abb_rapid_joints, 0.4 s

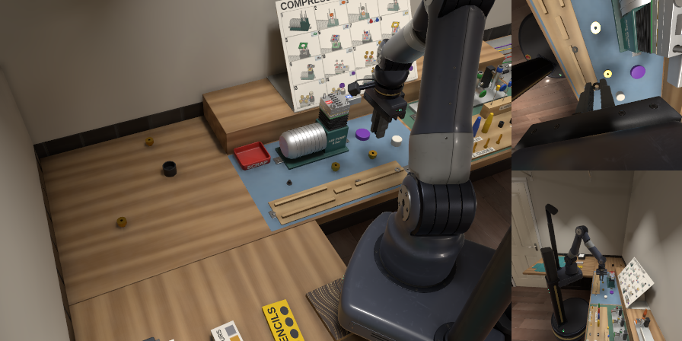R joints 61 32 103 0 45 -112, 245 -336 130, 0 0 -100, 78 -63 0, 15. Torso joints 580. Base. Camera 79 685 964, 32 -63 -71, -89 -46 1
MoveAbsJ [61.2,31.6,103.2,0.0,45.0,-112.0], vmax, fine, tool0;
g_MoveTo 14.8;
Set_torso [580.5];
Set_base [0.0,0.0,0.0];

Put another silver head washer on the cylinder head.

MoveAbsJ [55.9,30.3,89.1,0.2,60.3,-106.8], vmax, fine, tool0;
g_MoveTo 0.0;
Set_base [-0.1,-0.1,0.0];
